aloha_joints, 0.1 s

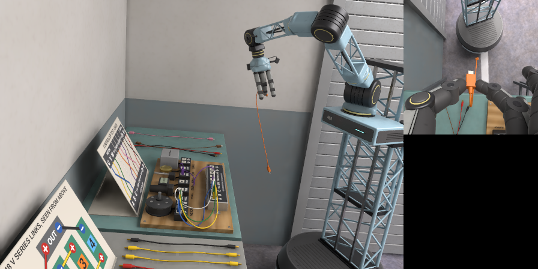R joints -25 53 -90 116 -140 -83 29, 426 -291 1205, -27 11 -96, 38 93 0, 11, tips 0 -18 175, 30 95 176, 0 16 177, -30 94 176. Torso joints 624. Base. Camera 1511 1387 1612, -39 -86 -32, -92 38 8
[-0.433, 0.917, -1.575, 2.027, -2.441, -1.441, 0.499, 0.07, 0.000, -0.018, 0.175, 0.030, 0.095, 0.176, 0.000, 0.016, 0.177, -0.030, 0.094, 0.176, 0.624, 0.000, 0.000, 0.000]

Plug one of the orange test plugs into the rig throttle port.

[-0.453, 0.959, -1.513, 2.067, -2.371, -1.392, 0.515, 0.00, 0.000, 0.004, 0.164, 0.030, 0.095, 0.176, 0.000, -0.017, 0.159, -0.030, 0.094, 0.176, 0.624, 0.000, 0.000, 0.000]
